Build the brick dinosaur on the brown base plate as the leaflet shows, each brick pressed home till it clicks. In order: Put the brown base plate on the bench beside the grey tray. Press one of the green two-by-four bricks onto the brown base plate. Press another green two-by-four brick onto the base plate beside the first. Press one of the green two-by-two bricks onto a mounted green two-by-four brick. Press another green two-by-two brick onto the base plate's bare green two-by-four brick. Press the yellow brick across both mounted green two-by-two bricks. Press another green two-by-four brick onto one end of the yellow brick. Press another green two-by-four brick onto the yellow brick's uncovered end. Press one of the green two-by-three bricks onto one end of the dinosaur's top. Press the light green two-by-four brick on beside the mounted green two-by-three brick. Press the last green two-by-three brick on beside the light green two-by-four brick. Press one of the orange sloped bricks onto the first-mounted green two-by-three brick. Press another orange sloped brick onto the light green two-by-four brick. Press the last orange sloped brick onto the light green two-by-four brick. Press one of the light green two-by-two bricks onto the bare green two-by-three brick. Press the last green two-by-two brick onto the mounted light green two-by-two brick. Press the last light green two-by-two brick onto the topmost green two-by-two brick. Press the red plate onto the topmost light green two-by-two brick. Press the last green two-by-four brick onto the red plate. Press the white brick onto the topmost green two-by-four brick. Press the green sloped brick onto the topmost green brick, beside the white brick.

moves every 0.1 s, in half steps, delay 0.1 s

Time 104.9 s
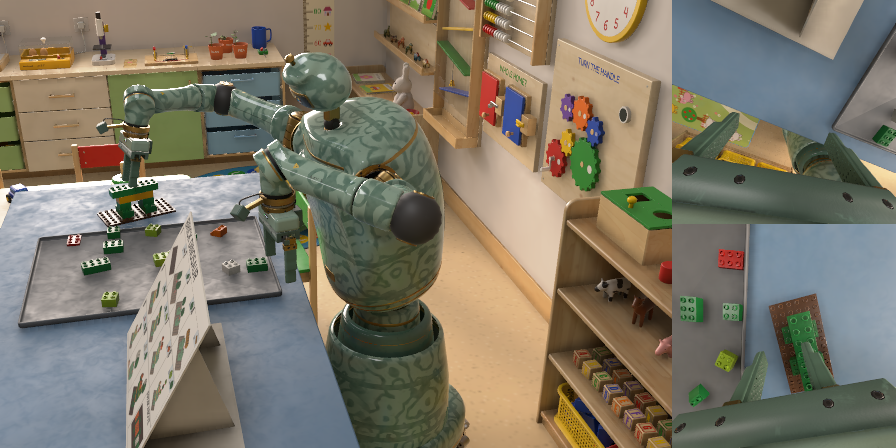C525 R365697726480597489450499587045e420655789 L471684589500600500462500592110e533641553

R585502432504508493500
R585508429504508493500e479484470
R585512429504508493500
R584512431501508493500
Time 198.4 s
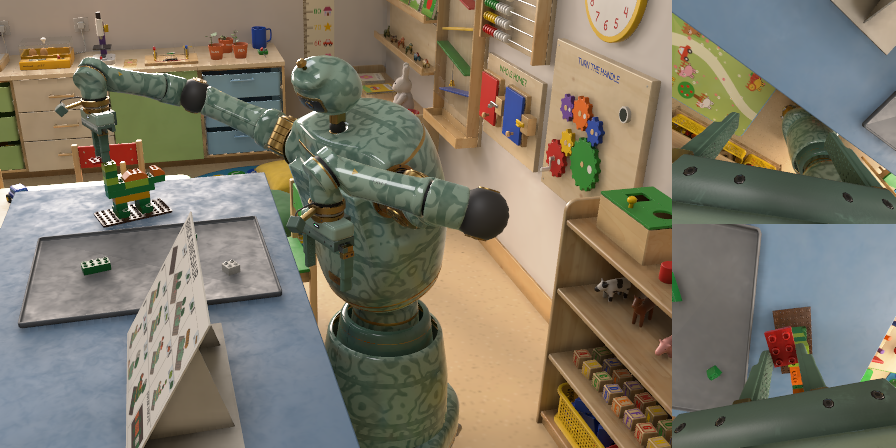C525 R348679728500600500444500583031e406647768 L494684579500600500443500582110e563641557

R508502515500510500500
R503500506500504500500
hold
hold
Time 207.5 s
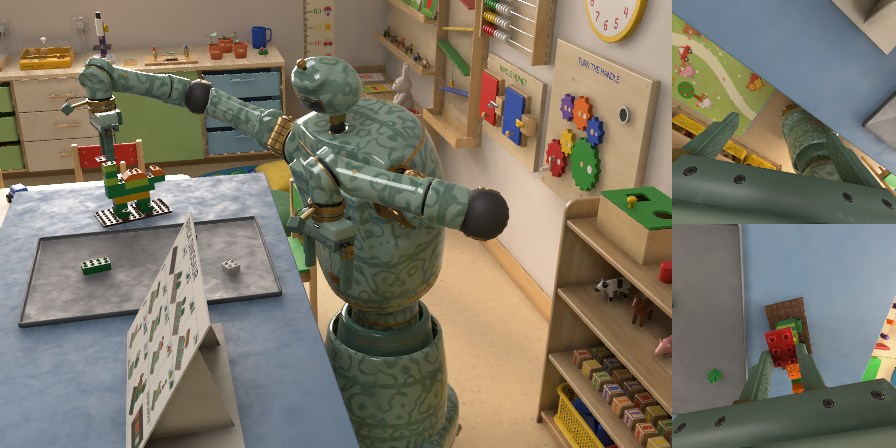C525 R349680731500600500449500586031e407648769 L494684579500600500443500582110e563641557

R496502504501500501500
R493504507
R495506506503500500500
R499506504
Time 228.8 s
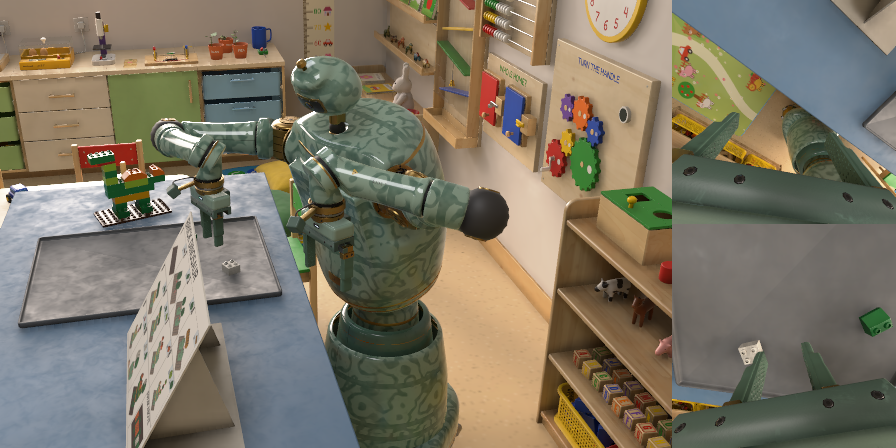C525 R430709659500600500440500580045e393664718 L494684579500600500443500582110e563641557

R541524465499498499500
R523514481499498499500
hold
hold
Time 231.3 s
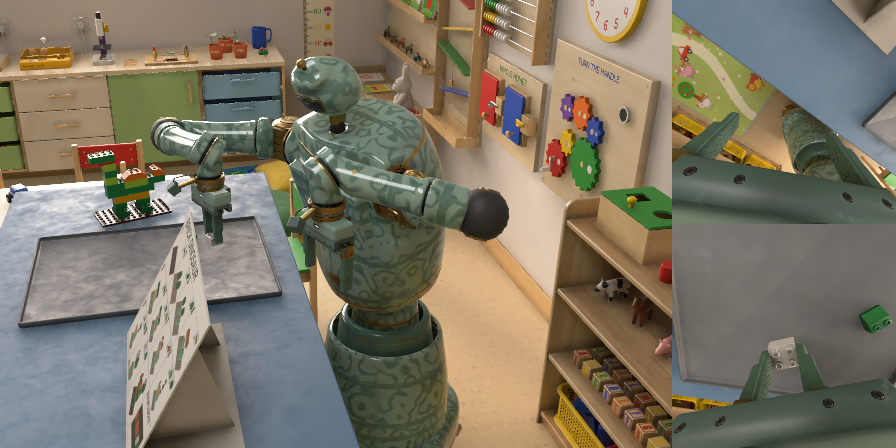C525 R423703665500600499441501581031e393659730 L494684579500600500443500582110e563641557

R427454569500504500500
R426456568
R425456569503504500500
R425458569
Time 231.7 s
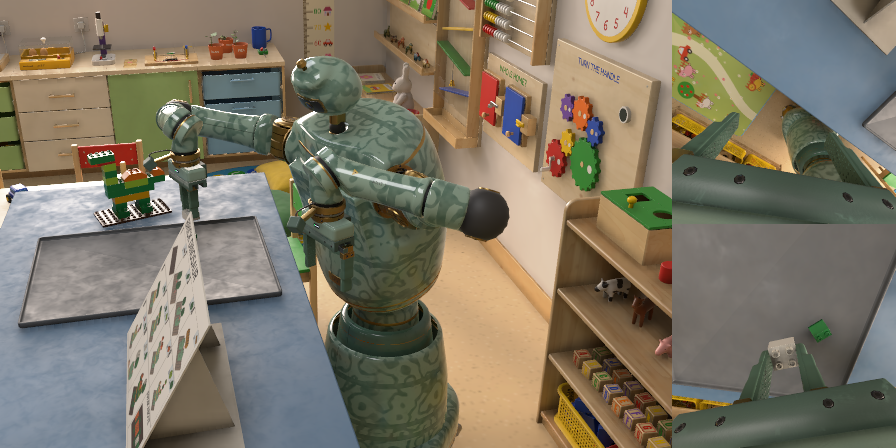C525 R408693679500600500443501582031e396654750 L494684579500600500443500582110e563641557

R426458568500504500500
R426458570
R426460570
R425460569501504501500
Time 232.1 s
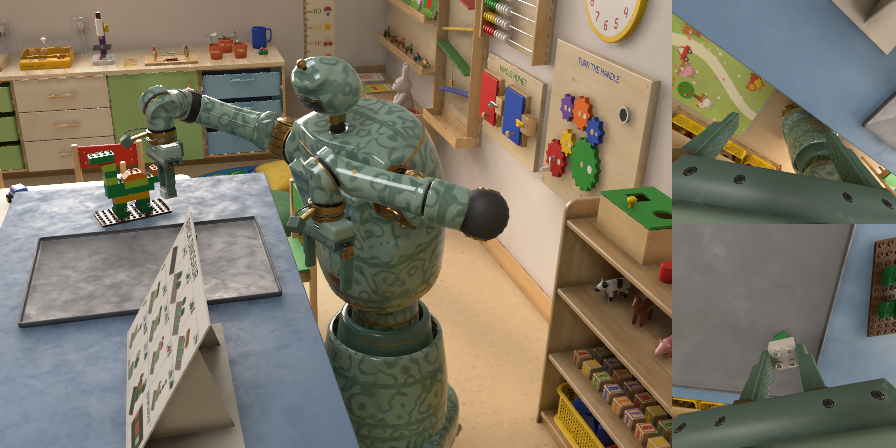C525 R392685693501600499444501583031e402651763 L494684579500600500443500582110e563641557

R422462569
R422462569501504501500
R422462569
R422464569501504501500
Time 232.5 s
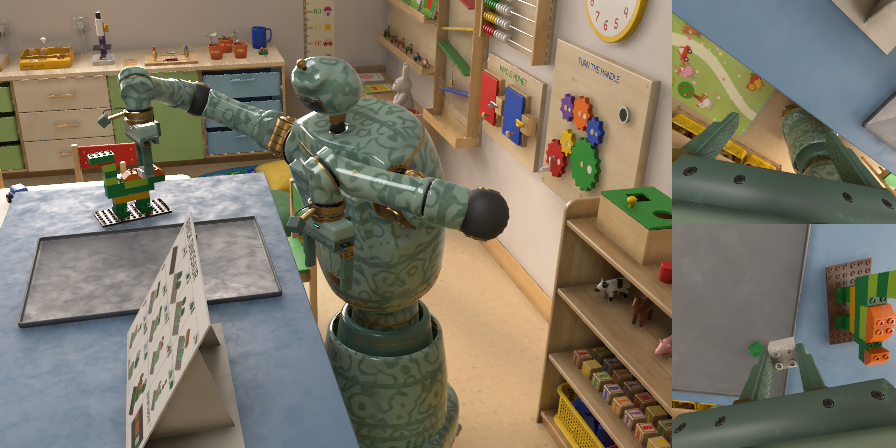C525 R376677708501600500447501585031e406649769 L494684579500600500443500582110e563641557

R420466571
R420468571500504503500
R422476569
R426488568501502501500
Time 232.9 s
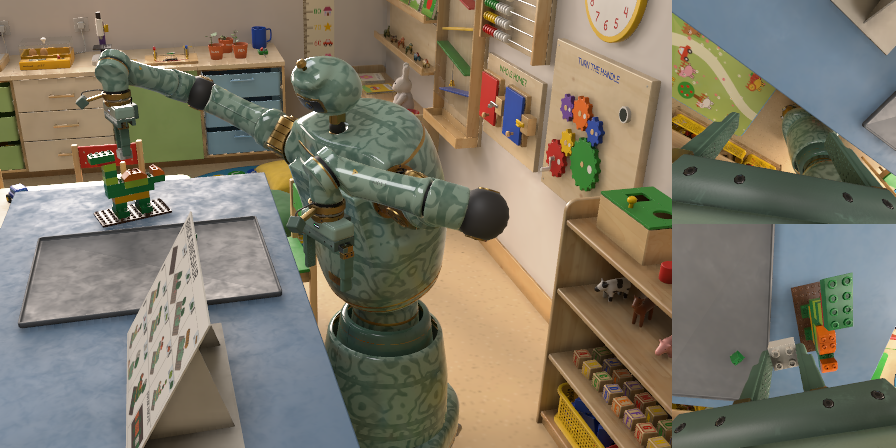C525 R360671722501600499449501586031e408645769 L494684579500600500443500582110e563641557

R434498559501502501500
R448504547
R467504529501502501500
R485504513
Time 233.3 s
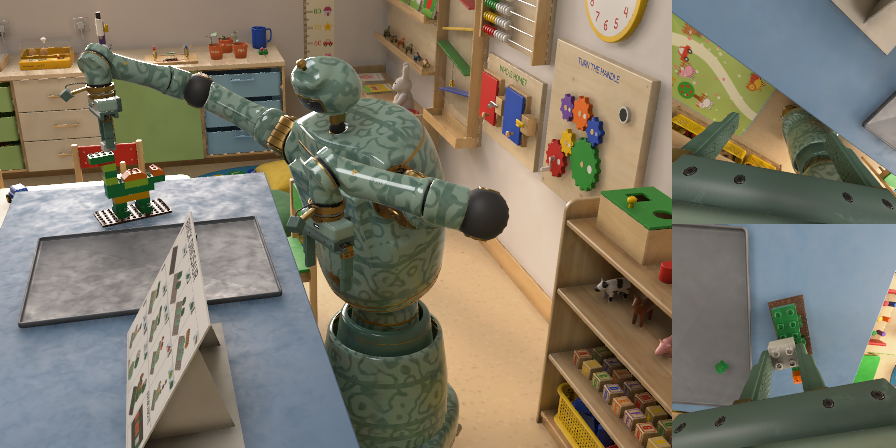C525 R349671732501600499450501587031e407643767 L494684579500600500443500582110e563641557

R496500504
R501498501501500501500
R501498501
hold
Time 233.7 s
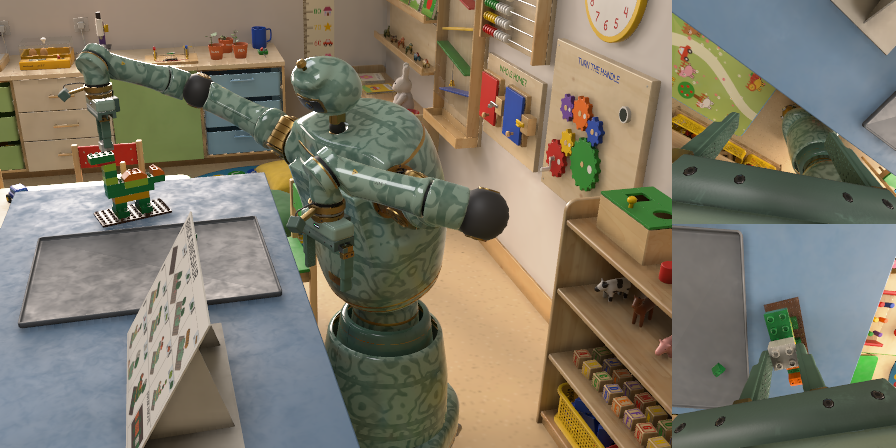C525 R348671733500600500450500587031e407643767 L494684579500600500443500582110e563641557

R499502499
R497508497501502501500
R499510499
R501508501
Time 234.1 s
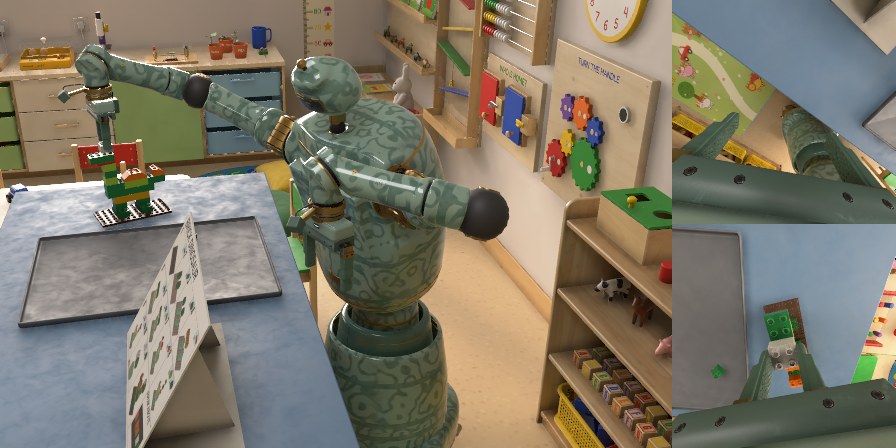C525 R348673732500600501451499587031e406644767 L494684579500600500443500582110e563641557

hold
R503502500
R501504499
R500512500
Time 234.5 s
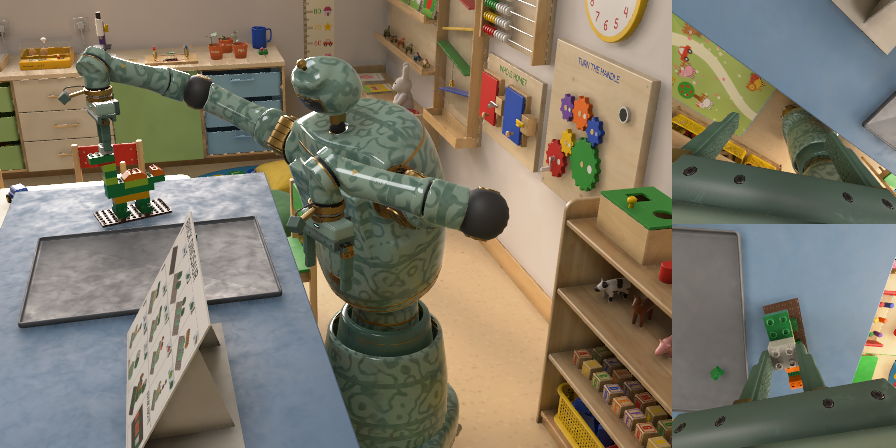C525 R348673732499600501451499587031e407644767 L494684579500600500443500582110e563641557

R499520501
R500524503
R500522503
R500522503
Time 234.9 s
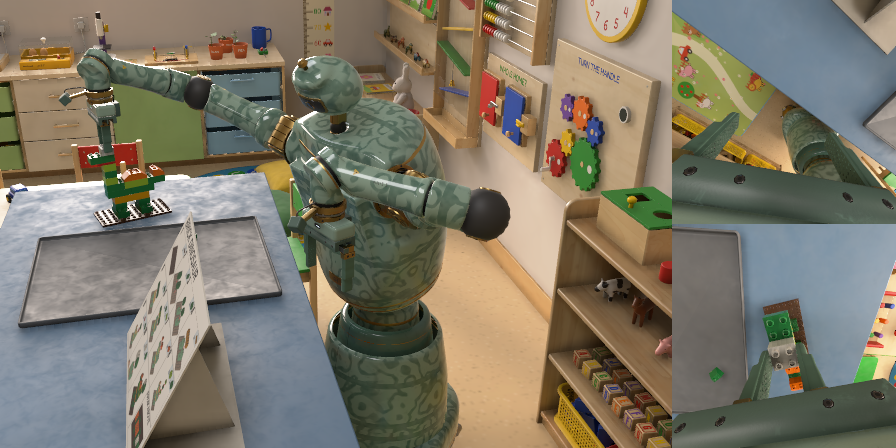C525 R348674732498600501451499587031e407645768 L495684579500600500443500582110e563641557

R500516503
R500504503
R500498503
hold
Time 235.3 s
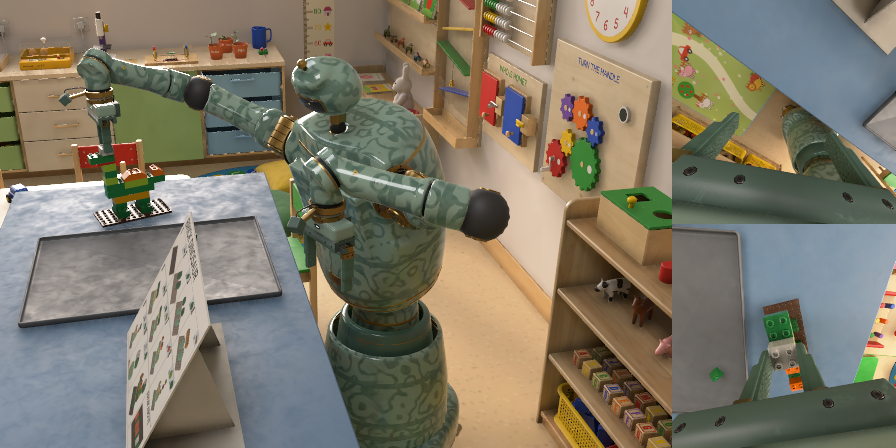C525 R348674732499600501451499587031e407645768 L494684579500600500443500582110e563641557

hold
hold
hold
R500498500501500499514
hold
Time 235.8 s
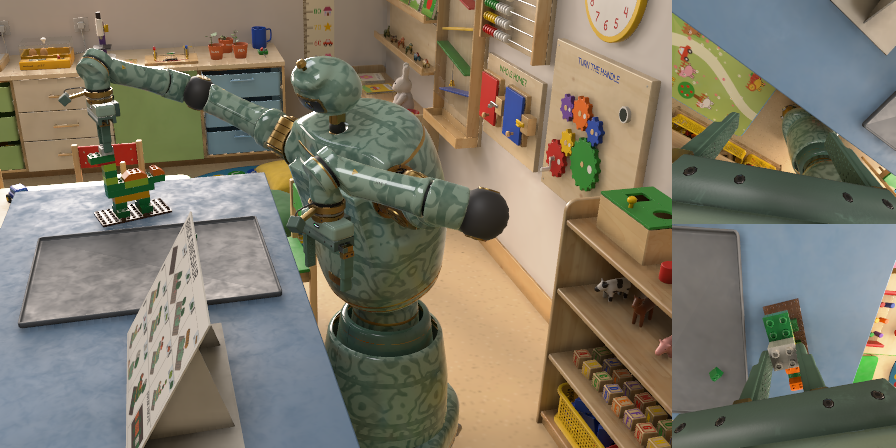C525 R348674732500600501451499587045e407645767 L494684579500600500443500582110e563641557

R501498499500500500500
hold
R501490501
R503474500
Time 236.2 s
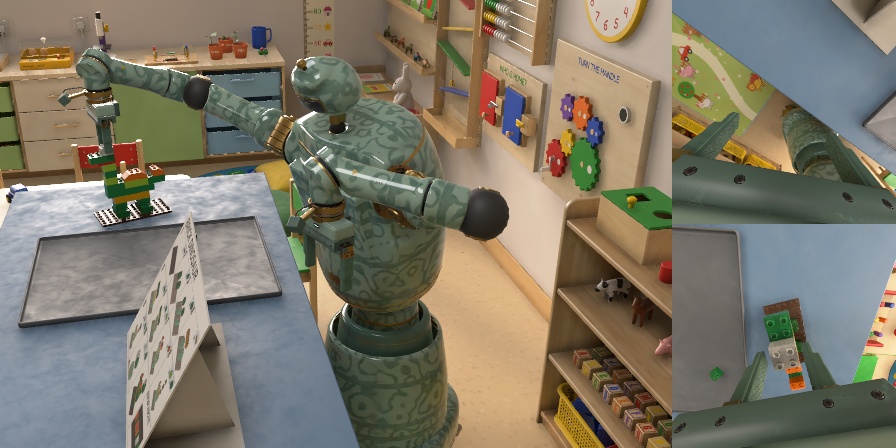C525 R348674732500600501451499587045e406644767 L494684579500600500443500582110e563641557

R514464491500498500500
R533468479500494500500
R554482466500488500500
R573498454500486500500
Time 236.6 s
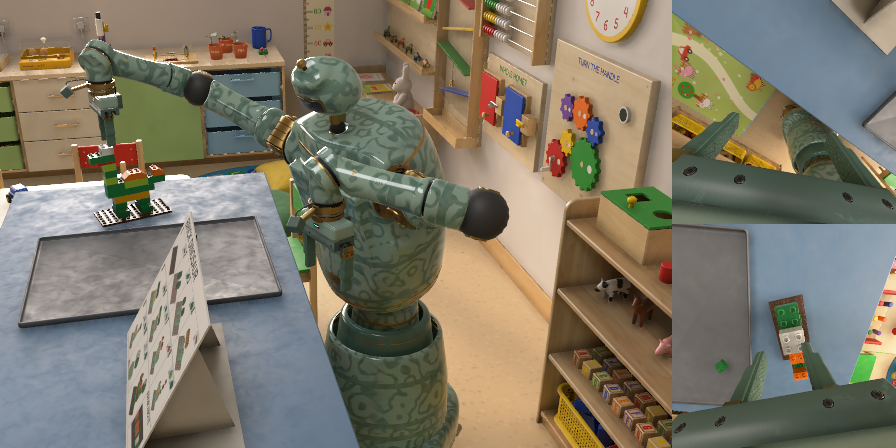C525 R354668728499600501447499585045e408642768 L494684579500600500443500582110e563641557

R580518449500484500500
R578540449499482499500
R573558451500482497500
R571566454500484497500
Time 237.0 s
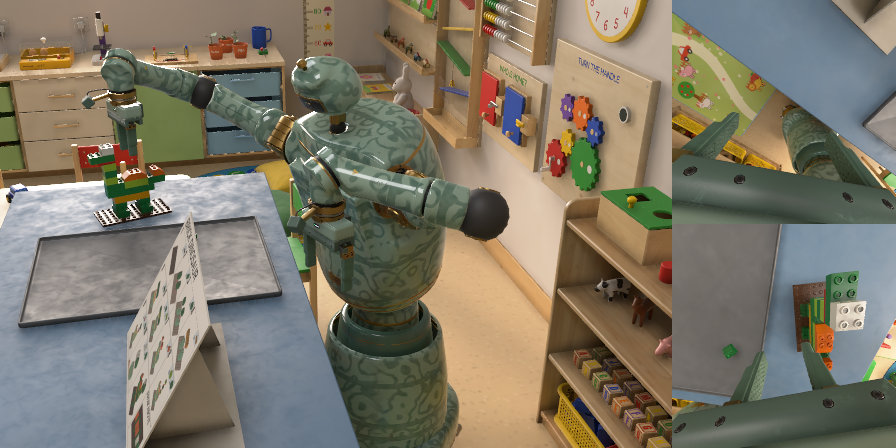C525 R370675717499600501437499578045e409648772 L494684579500600500443500582110e563641557

R571566454499484499500
R571566454499484499500
R569568455499482499500
R568570454499482499500
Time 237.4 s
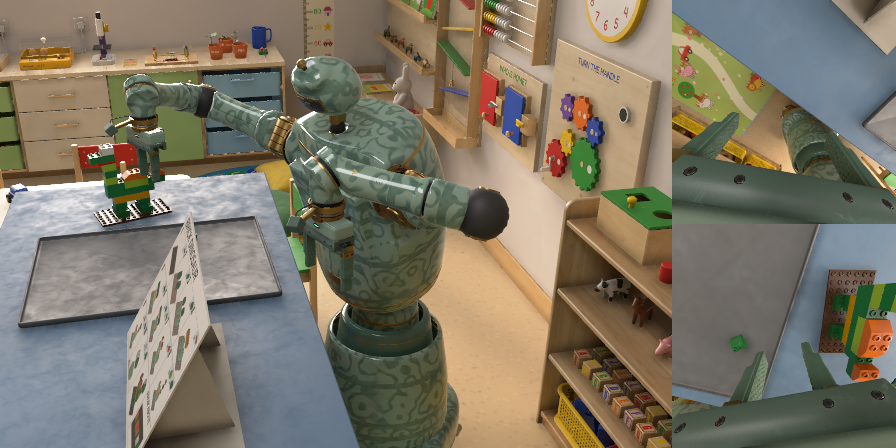C525 R384689708499600501428499570045e408654773 L494684579500600500443500582110e563641557

R568570454499484499500
R568570454500484500500
R565568457499484499500
R559566460499484499500e484510479
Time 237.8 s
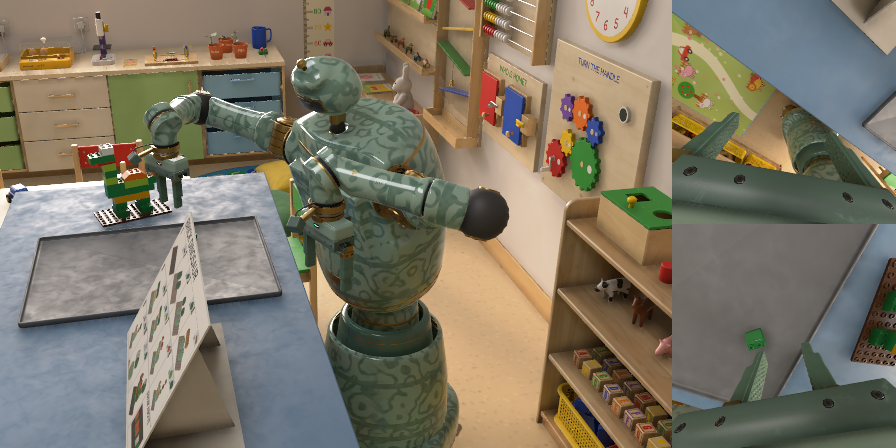C525 R398703698499600501421499561045e405657770 L494684579500600500443500582110e563641557

R551558466499486499500
R542544473499490499500
R528528482499494499500
hold
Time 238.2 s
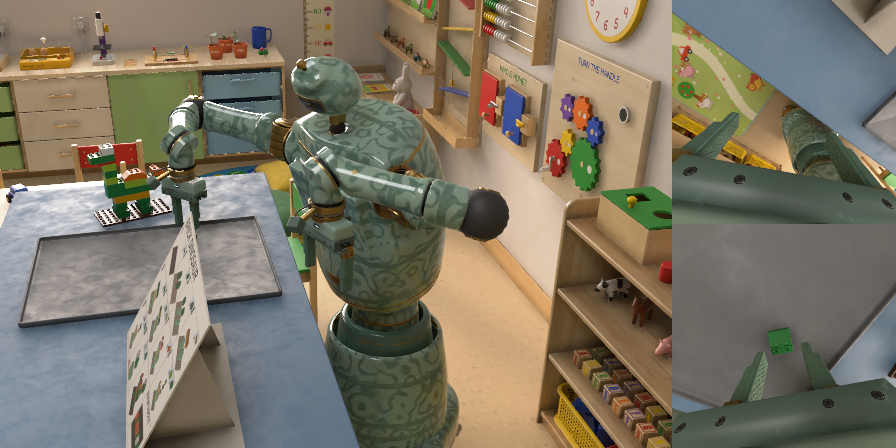C525 R406713693500600500416500554045e402659765 L494684579500600500443500582110e563641557

R504502498
hold
hold
R497514503500502500500
R493530504500506500500
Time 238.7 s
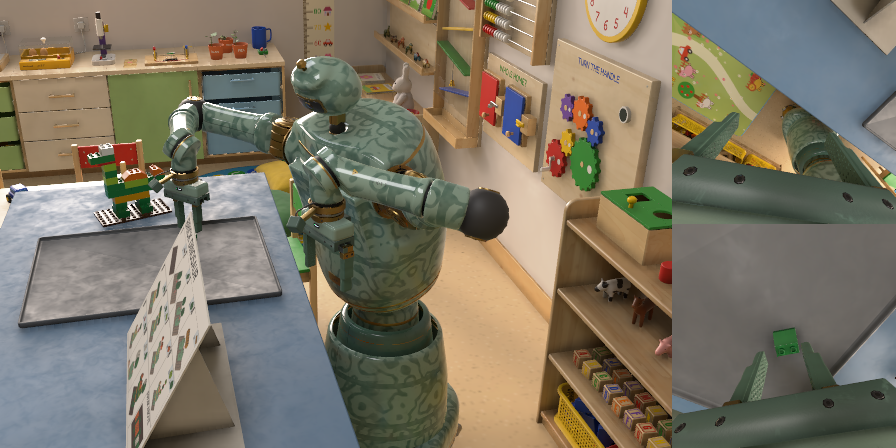C525 R407713692500600500416500554045e402660765 L494684579500600500443500582110e563641557

R494534503
R499526501
R500514500
hold
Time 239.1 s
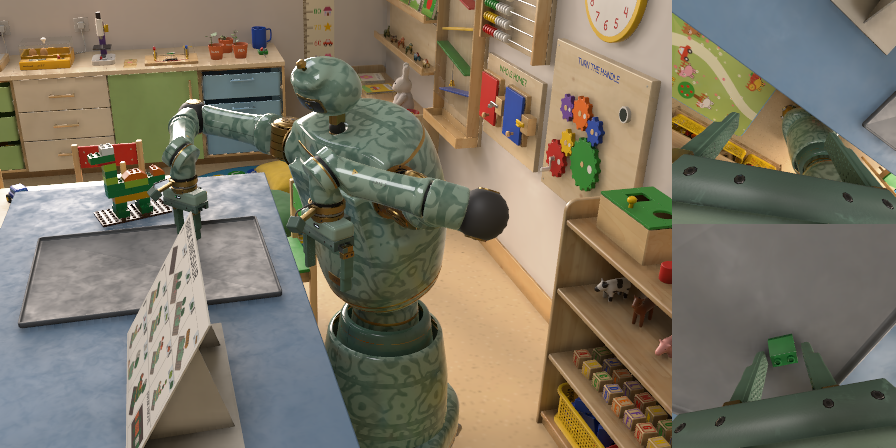C525 R406720693501600500417500556045e402662765 L494684579500600500443500582110e563641557

hold
R501498501499500501460
R501498501499500501460
R501498501500500500466
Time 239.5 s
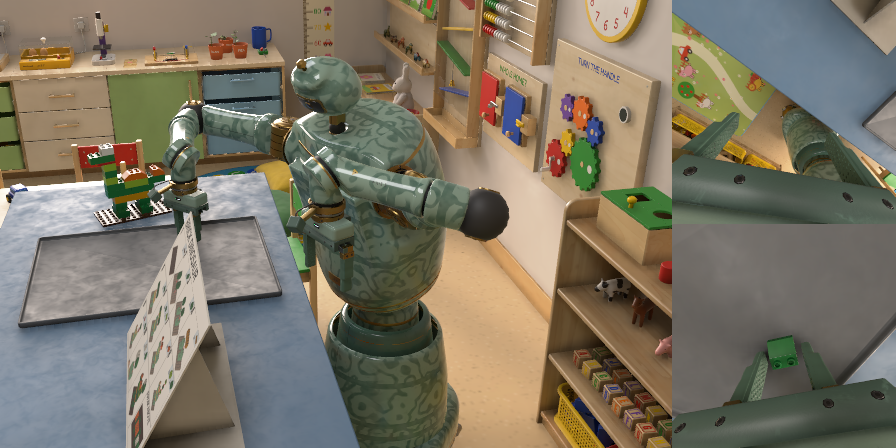C525 R406720693500600500417500556031e403662766 L494684579500600500443500582110e563641557

hold
R500496500
R499474501
R493450504500502500500
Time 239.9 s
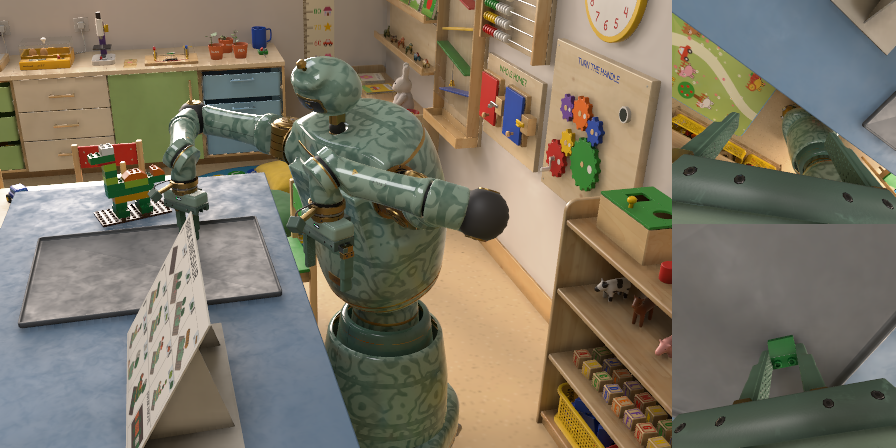C525 R406719693500600500417500556031e403661766 L494684579500600500443500582110e563641557

R471432517500508500500
R447422530500512500500
R432420538500516500500
R426422541500518500500
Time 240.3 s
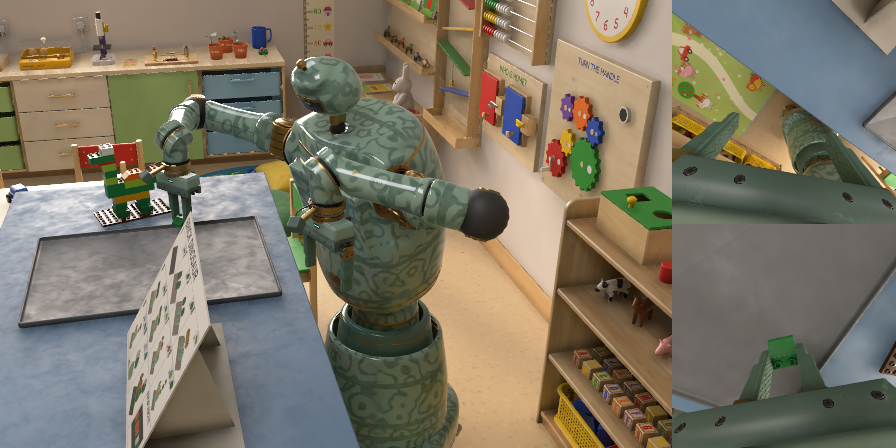C525 R398705697500600499421500561031e406657770 L494684579500600500443500582110e563641557

R424422541500518500500
R422424542501516501500
R422426542501516501500
R421426544501516501500
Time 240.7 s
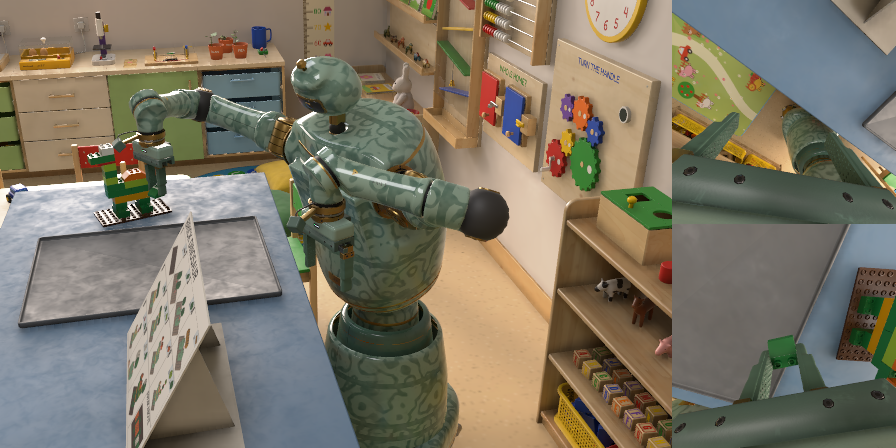C525 R382689706500600499429501571031e407653771 L494684579500600500443500582110e563641557

R419428542501516501500
R418428544501518501500
R418428544500518500500
R417434545501516501500
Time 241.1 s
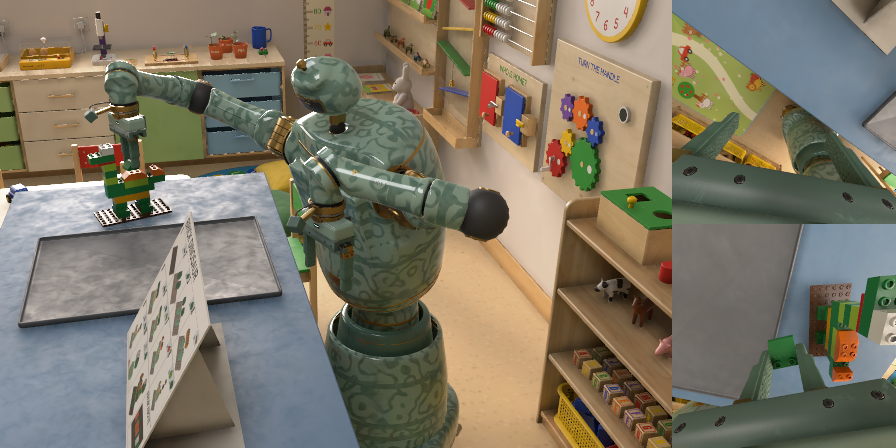C525 R365674715501600499439501579031e406645767 L494684579500600500443500582110e563641557

R410456547501516501500
R408478548503516503500
R422502542503514503500
R443518532502510504500
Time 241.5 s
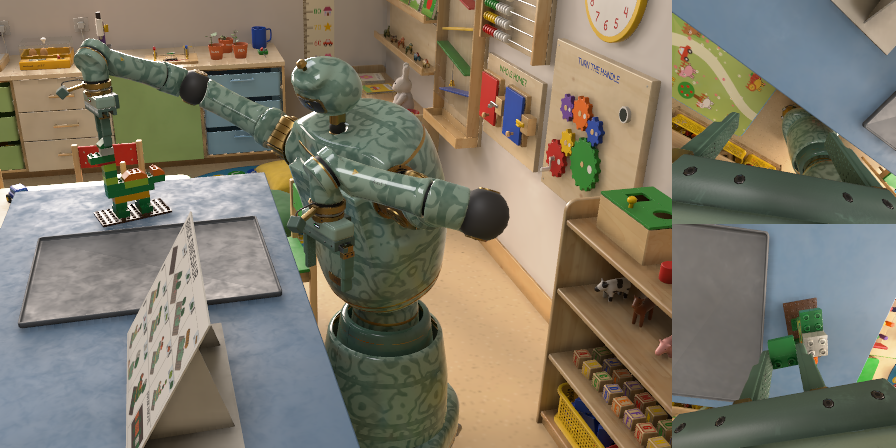C525 R347666724501600499448501585031e404638759 L494684579500600500443500582110e563641557

R468528517
R488530508501502501500
R499520501
hold
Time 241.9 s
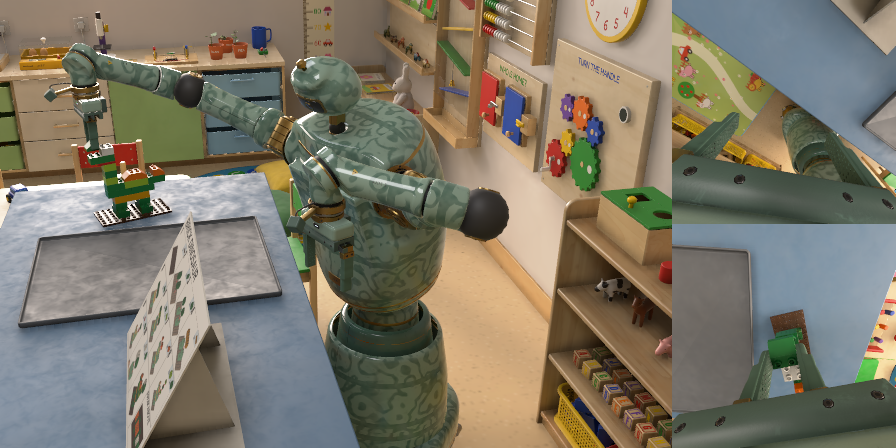C525 R341672727500600500451500587031e403641758 L494684579500600500443500582110e563641557

hold
R501500501
R500502503
R500504511499500499500
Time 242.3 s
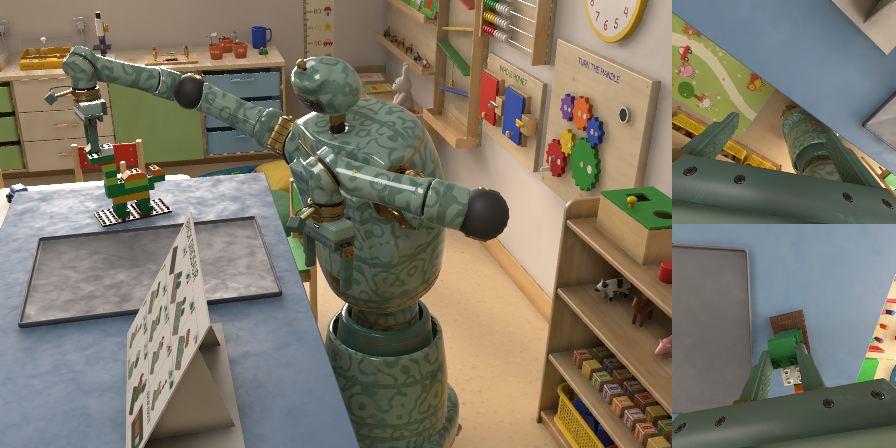C525 R341672727500600500451500587031e403642758 L494684579500600500443500582110e563641557

R499506518497502497500
R501506517
R500506508
R503504503
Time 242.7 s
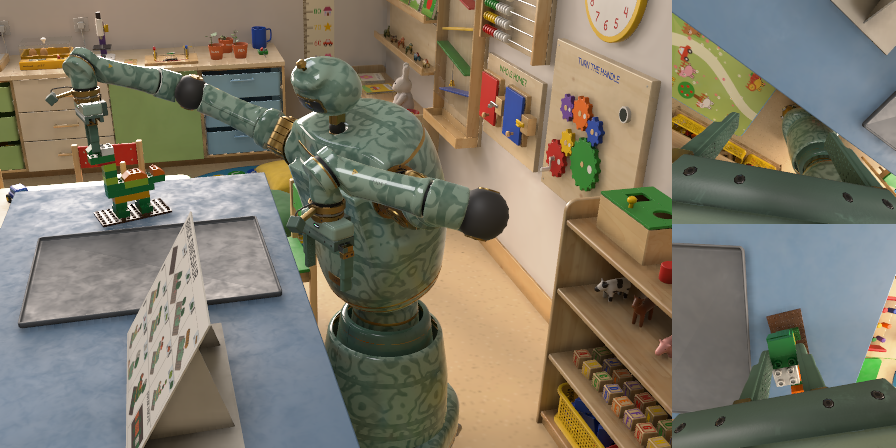C525 R341674730501600499451502587031e403642760 L494684579500600500443500582110e563641557

R503504503
R504502501
R501502499
R503508500
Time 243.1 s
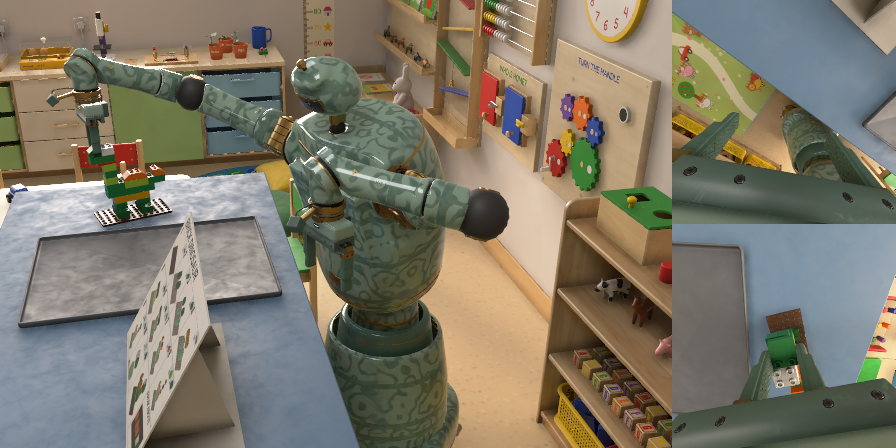C525 R342674730501600499452502587031e403643760 L494684579500600500443500582110e563641557

R504516504
R507522507
R507526507
R506528505501500496500
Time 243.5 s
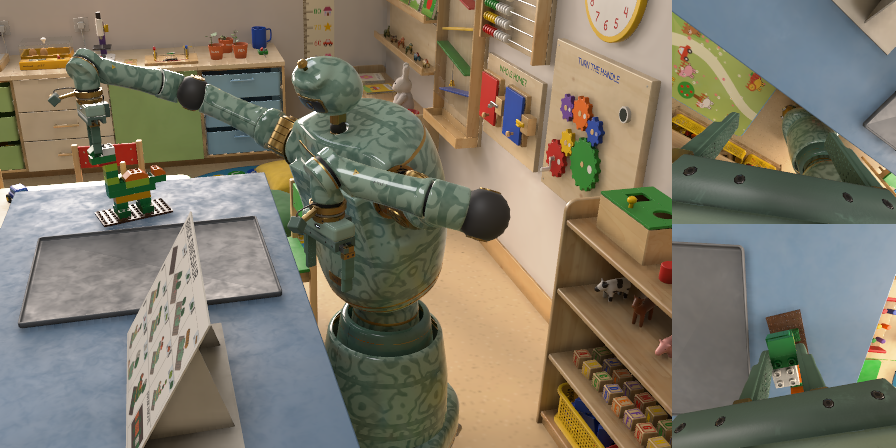C525 R342674730500600499451501587031e404644762 L495684579500600500443500582110e563641557

R503524506
R503516506
R503506506
R503504506
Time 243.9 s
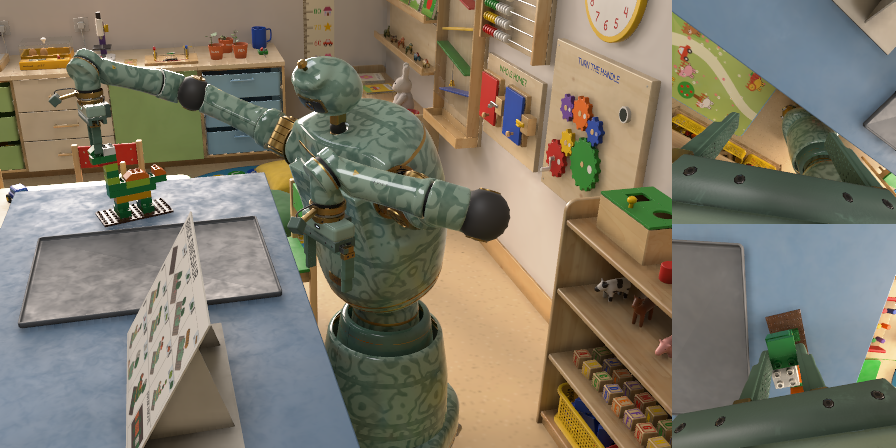C525 R343674730501600499451501587031e404644762 L494684579500600500443500582110e563641557

hold
hold
hold
R501498496503500500500
R501494493504500501500
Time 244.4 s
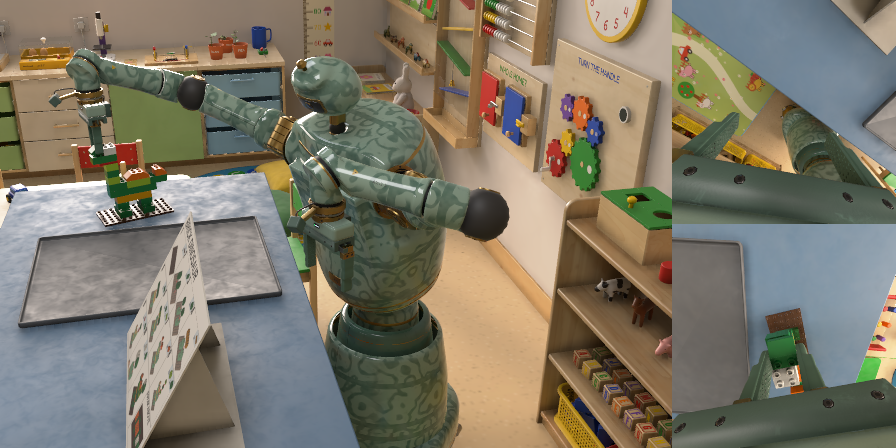C525 R343674731501600499451501587031e404643762 L494684579500600500443500582110e563641557

R501492493504498501500
R503496497
R503500500
R501506501
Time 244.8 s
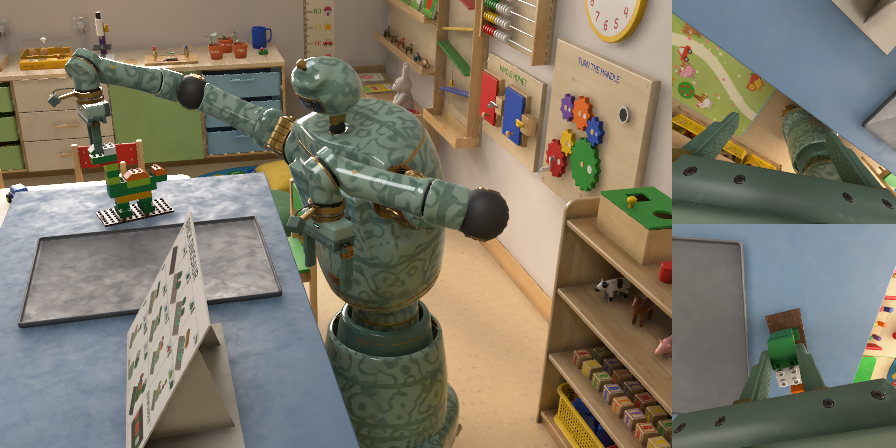C525 R343674730501600502450499587031e404643761 L494684579500600500443500582110e563641557

R503504503
R503504503
R503502500
R503504497
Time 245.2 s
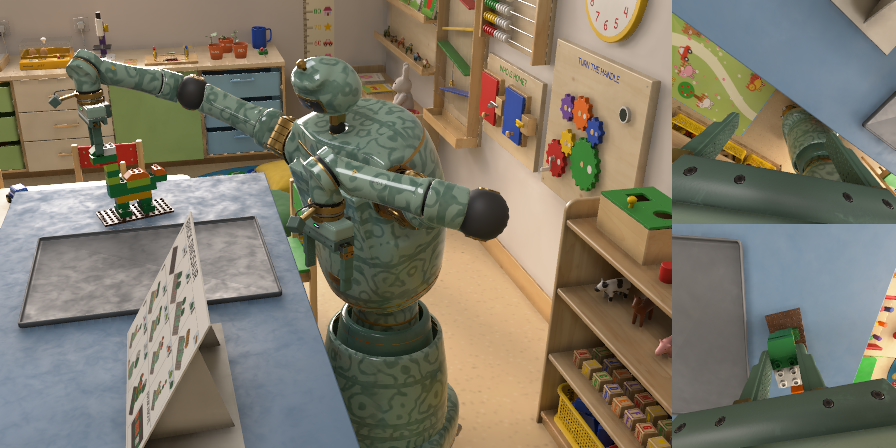C525 R343674730501600502450499587031e404643762 L494684579500600500443500582110e563641557

R504510501
R506518505
R504524507
R506528508
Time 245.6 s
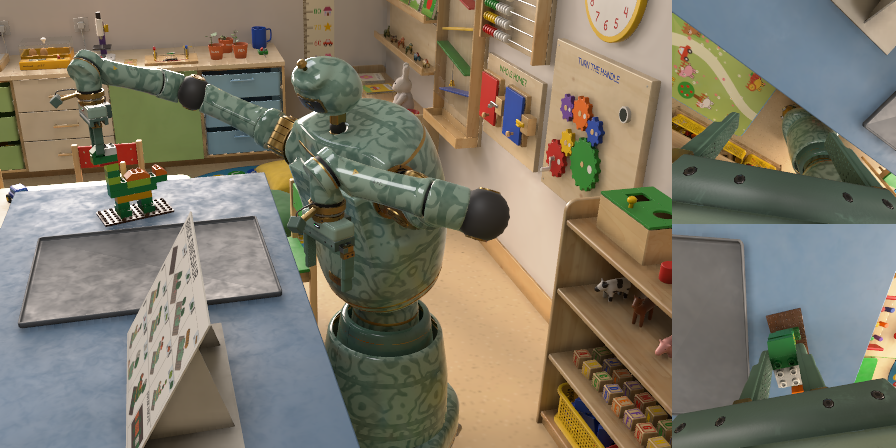C525 R344675730500600501450499587031e404644763 L495684579500600500443500582110e563641557

hold
hold
R502512504
R502504504
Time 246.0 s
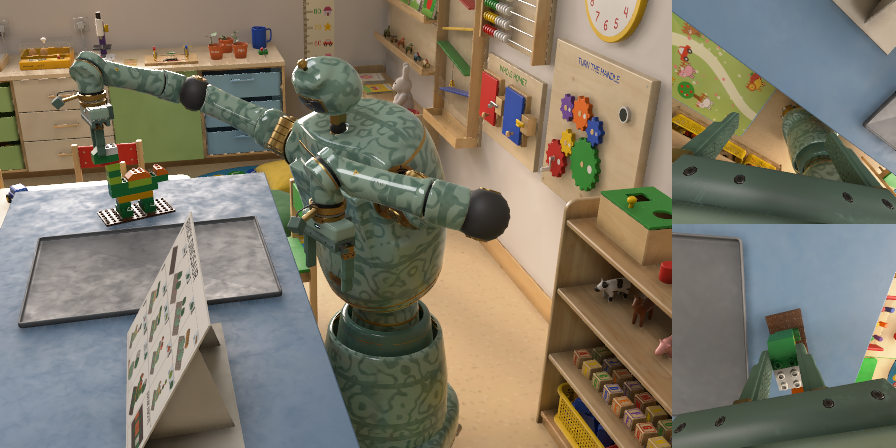C525 R345675730500600501450499587031e404644763 L495684579500600500443500582110e563641557

R502502504
R502500504
hold
hold
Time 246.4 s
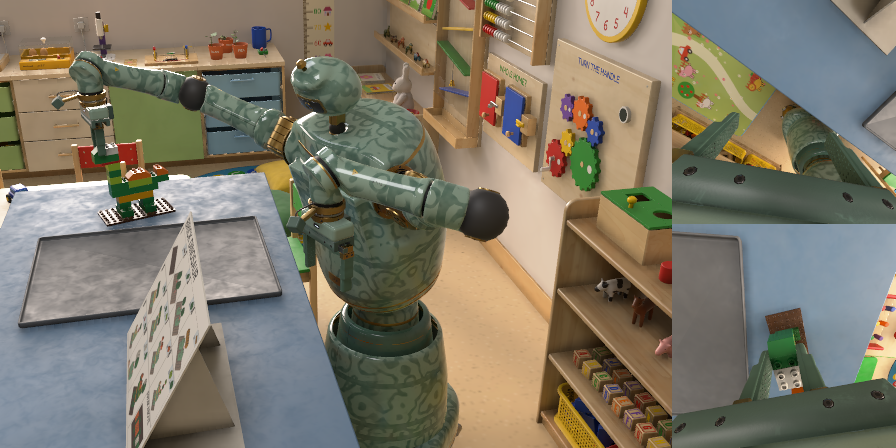C525 R345675730500600501450499587031e404644764 L494684579500600500443500582110e563641557

hold
hold
R501502501
hold
hold
R501500501500500500500
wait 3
R500500500500500500514
hold
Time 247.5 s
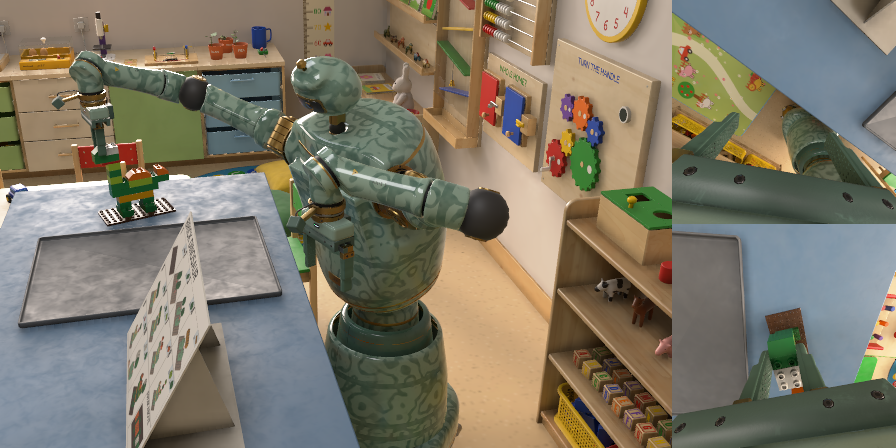C525 R345675730500600501450499587045e404644764 L494684579500600500443500582110e563641557

hold
hold
R501490501
R501472501
R510458498
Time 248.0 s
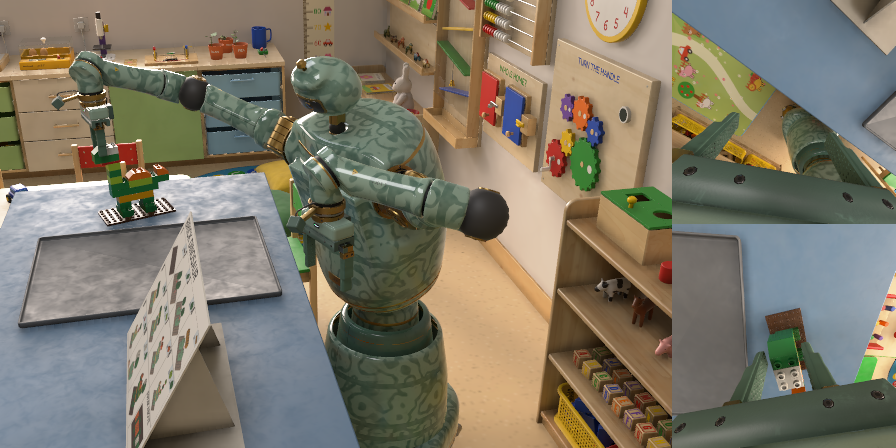C525 R345674730500600501450499587045e405643763 L494684579500600500443500582110e563641557

R527454492
R546454486
R569456479
R583458473
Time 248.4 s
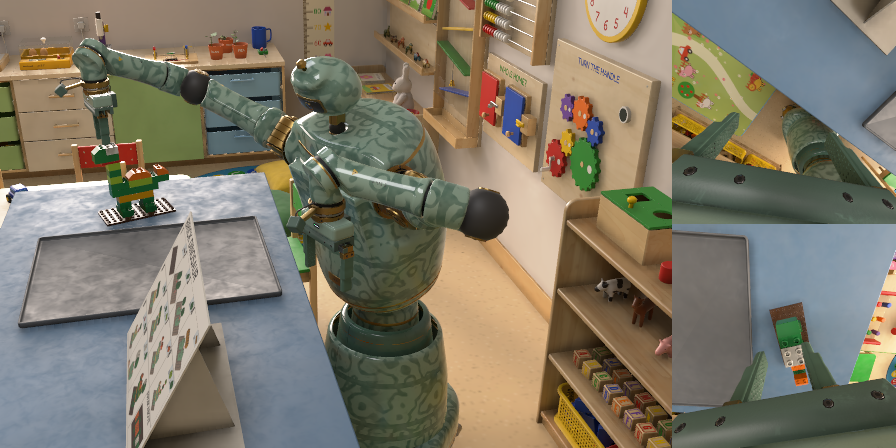C525 R351665728500600502451499587045e408639765 L494684579500600500443500582110e563641557

R590462471
R590464471
R585468473500500497500
R577474476
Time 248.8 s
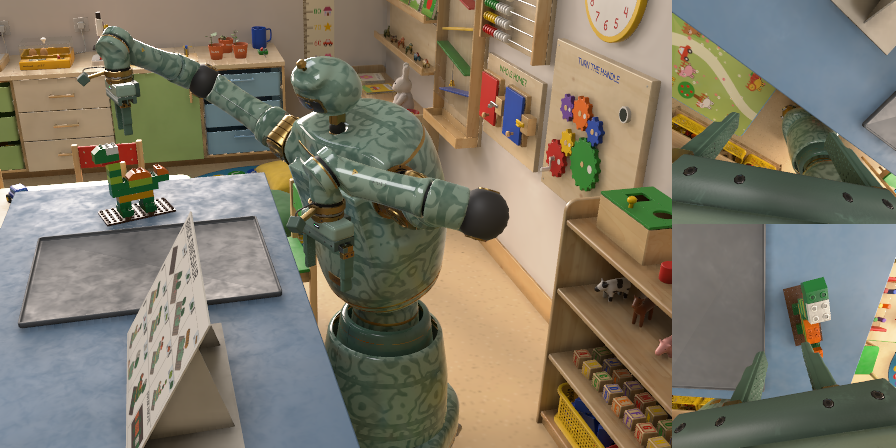C525 R369657722499600502451498587045e412636770 L494684579500600500443500582110e563641557

R562480481
R542488487
R522494494
R507498498
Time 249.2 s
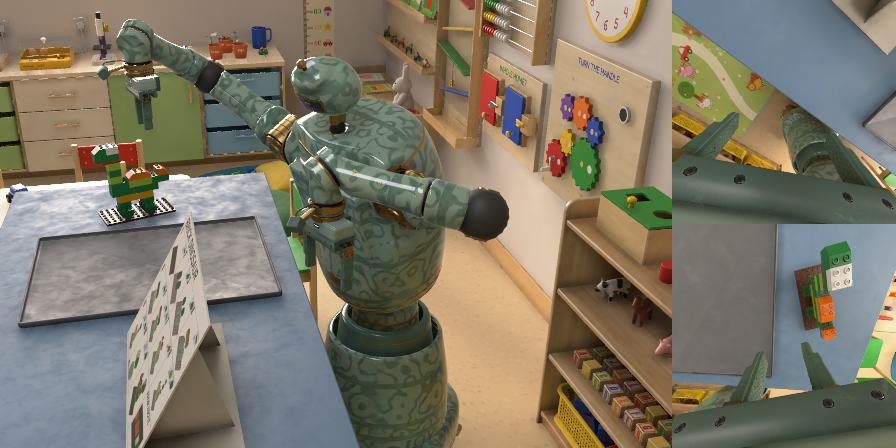C525 R380653719500600501451499587045e414634772 L494684579500600500443500582110e563641557

hold
hold
hold
hold
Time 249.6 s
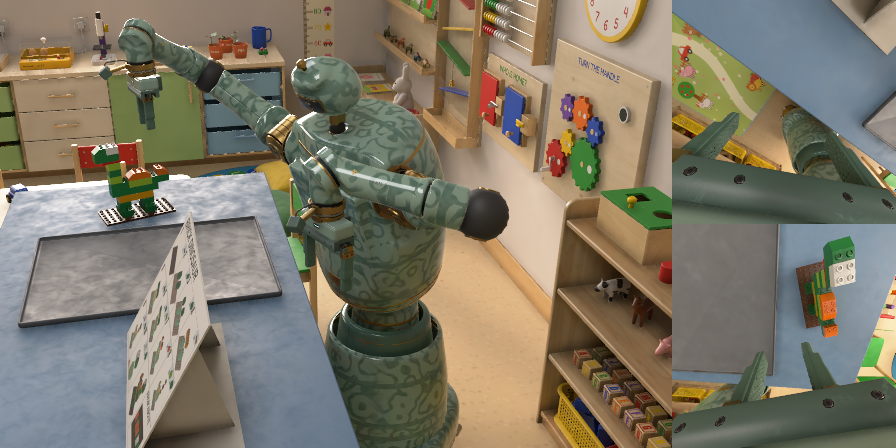C525 R380653719500600501451499587045e414634772 L494684579500600500443500582110e563641557

hold
hold
hold
hold
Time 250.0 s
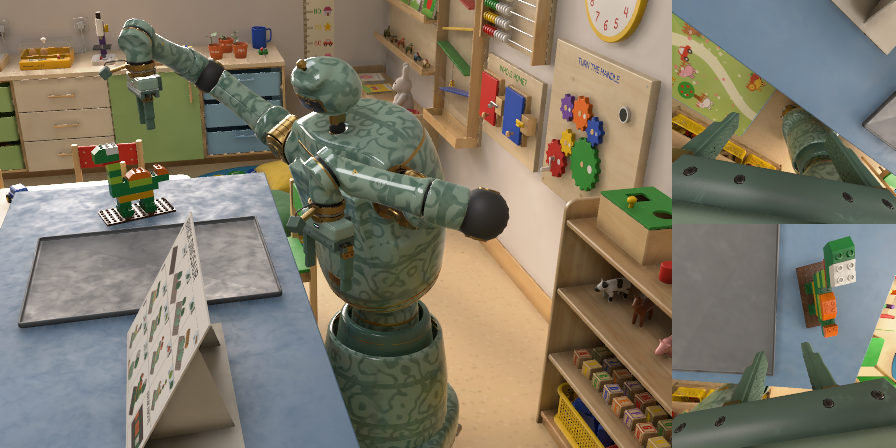C525 R380653719501600501451499587045e414634772 L494684579500600500443500582110e563641557

hold
hold
hold
hold
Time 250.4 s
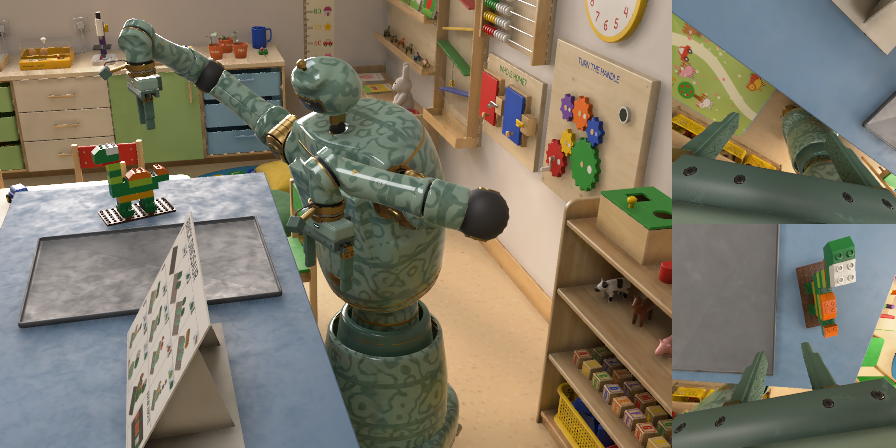C525 R380653719501600501451499587045e414634772 L494684579500600500443500582110e563641557

done
